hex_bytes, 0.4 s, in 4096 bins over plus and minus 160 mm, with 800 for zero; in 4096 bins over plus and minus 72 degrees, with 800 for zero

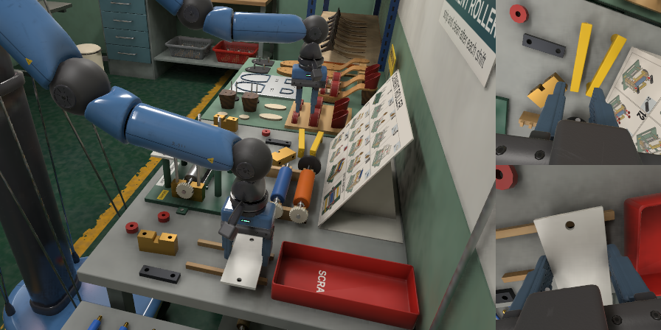R 16 585 584, 0 100 0, 97 0 -22, 67. L 184 487 1085, 0 100 0, 99 0 -13, 32. Base. Camera 1467, 2 54 84, 100 -3 0

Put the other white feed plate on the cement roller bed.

B236A15BB8047FE8006BF800800800800800800A90800800800
